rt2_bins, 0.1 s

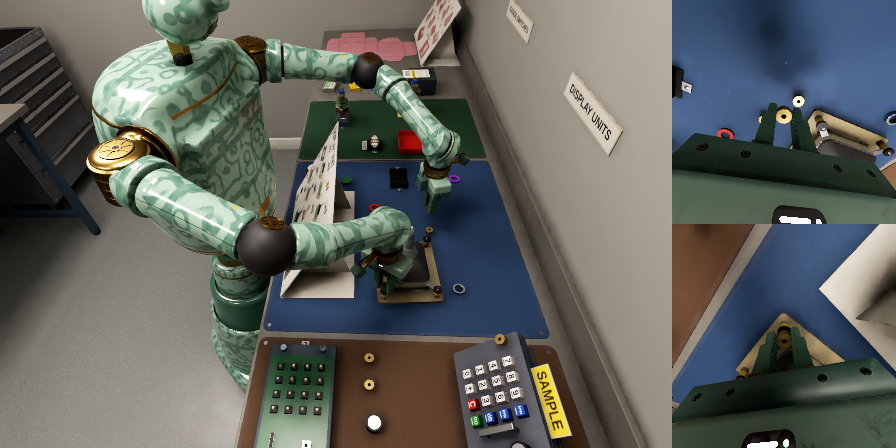R 498 -95 63, 0 0 -100, -94 34 0, 20. L 561 193 84, -1 0 -100, 48 -88 0, 20. Base. Camera 597 -643 848, -25 65 -71, 95 31 -5

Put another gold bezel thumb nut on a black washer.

0 128 128 128 128 128 128 223 129 112 129 129 128 132 226 128 128 128
